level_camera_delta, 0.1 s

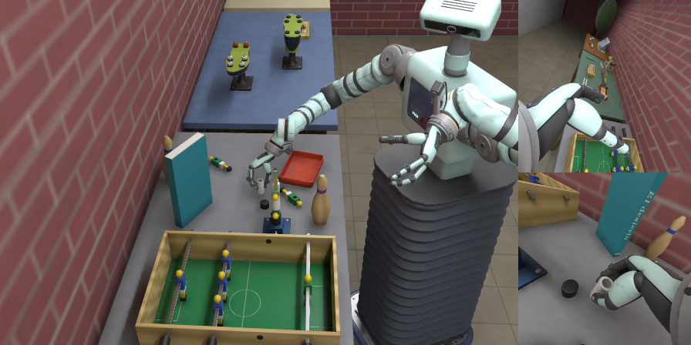R -31 1136 1428, 4 91 -40, -100 1 -9, 17, tips 12 24 104, 20 52 105, 5 55 105. L 240 651 895, -96 27 2, -6 -29 96, 81, tips 13 10 103, 18 -89 104, 3 -89 105. Base. Camera 1185, -2 60 80, 100 3 0

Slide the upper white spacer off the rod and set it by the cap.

R500503500501499500485t501511497i499496499m500493497 L500500500 B500500500
